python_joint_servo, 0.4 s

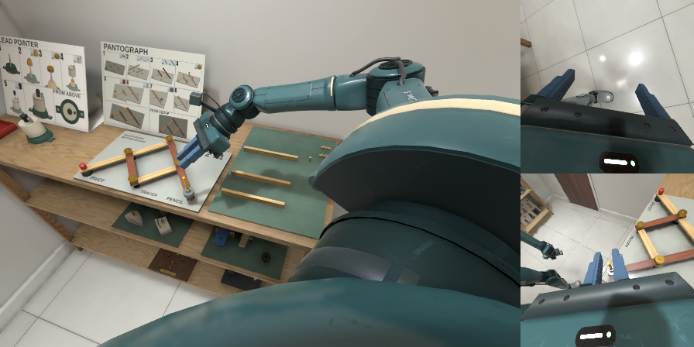R joints 64 68 -83 88 137 -42 -76, 520 -268 1005, 35 74 -57, 90 -43 0, 18. L joints 28 7 -118 31 65 -59 138, 200 254 547, -31 47 -82, 92 -6 -38, 110. Torso joints 497. Base. Head -48 46. Camera 82 -60 1425, 46 -52 -72, -75 -66 0
right.servo_j([1.123, 1.181, -1.451, 1.539, 2.398, -0.737, -1.333])
right.gripper.move(0.018)
left.servo_j([0.497, 0.114, -2.062, 0.545, 1.135, -1.034, 2.415])
left.gripper.move(0.110)
torso.move(0.497)
base.move(0.000, 0.000, 0.000)
head.move(-0.846, 0.810)

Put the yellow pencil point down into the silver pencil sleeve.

right.servo_j([1.305, 1.131, -1.536, 1.435, 2.122, -0.929, -1.097])
left.servo_j([0.497, 0.114, -2.062, 0.547, 1.135, -1.034, 2.417])
